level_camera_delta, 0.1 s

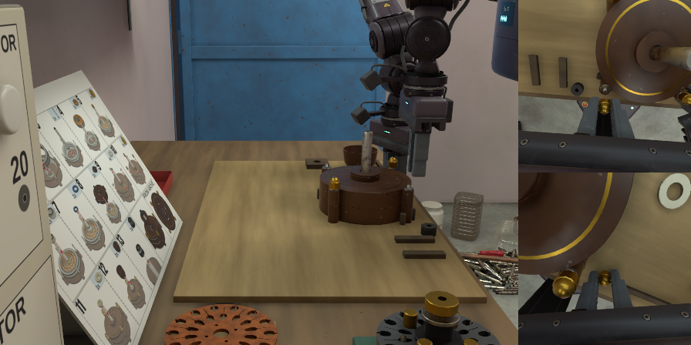R 263 349 1056, 0 100 0, -49 0 87, 16. L 259 267 894, 0 100 -1, 1 1 100, 17. Base. Camera 1214, 0 29 96, 100 0 0

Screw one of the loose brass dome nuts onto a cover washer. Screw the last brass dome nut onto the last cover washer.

R499490500500500500493 L496503500500500500493 B500500500
